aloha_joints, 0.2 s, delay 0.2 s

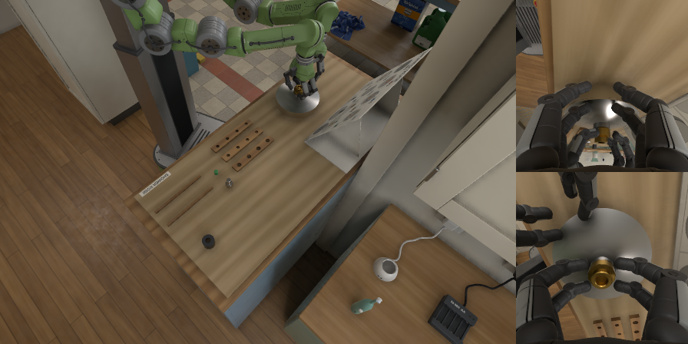R joints -22 12 63 27 135 127 -171, 558 -5 947, 0 0 -100, 85 -53 0, 33, tips 18 -25 130, 18 24 130, -18 24 131, -18 -24 131. L joints 0 11 34 66 154 138 -44, 557 91 930, 0 -43 -90, 100 0 0, 30, tips 18 23 146, 18 -23 147, -18 -23 146, -18 23 147. Torso joints 761. Base. Camera 747 -858 1835, -18 46 -87, 92 40 2
[-0.001, 0.191, 0.585, 1.149, 2.687, 2.412, -0.767, 0.24, 0.018, 0.023, 0.146, 0.018, -0.023, 0.147, -0.018, -0.023, 0.146, -0.018, 0.023, 0.147, -0.385, 0.211, 1.097, 0.466, 2.349, 2.219, -2.992, 0.26, 0.018, -0.025, 0.130, 0.018, 0.024, 0.130, -0.018, 0.024, 0.131, -0.018, -0.024, 0.131, 0.761, 0.000, 0.000, 0.000]

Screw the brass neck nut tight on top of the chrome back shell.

[-0.004, 0.193, 0.582, 1.143, 2.683, 2.412, -0.767, 0.24, 0.018, 0.023, 0.146, 0.018, -0.023, 0.147, -0.018, -0.023, 0.146, -0.018, 0.024, 0.147, -0.385, 0.214, 1.092, 0.467, 2.351, 2.216, -2.987, 0.16, 0.018, -0.019, 0.130, 0.018, 0.018, 0.130, -0.018, 0.017, 0.130, -0.018, -0.016, 0.130, 0.760, 0.000, 0.000, 0.000]
